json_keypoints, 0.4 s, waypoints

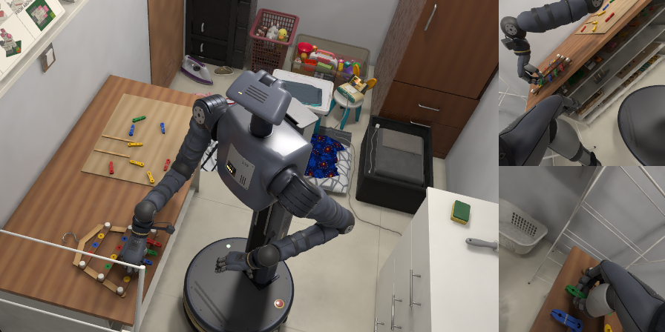R 480 -66 54, 0 0 -100, 85 53 0, 10, tips 14 34 125, 21 60 125, 4 59 125, -11 48 116, -21 39 60. L 199 137 35, 0 0 -100, -50 86 0, 96, tips 15 12 123, 21 -106 124, 4 -106 125, -13 -107 122, -28 -104 102. Base. Camera 870 747 1622, -49 -46 -74, -77 63 11
{"right": {"points": [480.0, -66.3, 174.3, 467.2, -73.9, 54.2, 492.7, -57.9, 54.3], "thumb": [14.4, 34.3, 124.8], "index": [21.2, 59.6, 125.0], "middle": [3.8, 59.2, 124.6], "ring": [-11.0, 47.5, 115.8], "little": [-21.2, 39.1, 59.7]}, "left": {"points": [199.1, 137.4, 155.0, 169.7, 187.4, 35.0, 228.0, 87.1, 35.0], "thumb": [15.1, 12.0, 123.1], "index": [21.1, -105.7, 124.2], "middle": [4.0, -106.2, 125.3], "ring": [-12.5, -106.9, 121.5], "little": [-28.1, -104.4, 102.2]}, "base": [0.0, 0.0, 0.000]}

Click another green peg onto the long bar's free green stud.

{"right": {"points": [478.5, -67.8, 172.7, 470.4, -72.5, 52.6, 486.9, -61.1, 52.8], "thumb": [14.0, 42.5, 122.3], "index": [21.0, 57.1, 124.5], "middle": [4.1, 56.0, 123.7], "ring": [-11.3, 47.2, 116.1], "little": [-21.1, 39.0, 60.0]}, "left": {"points": [199.2, 137.4, 155.0, 169.8, 187.4, 35.0, 228.1, 87.1, 35.0]}}
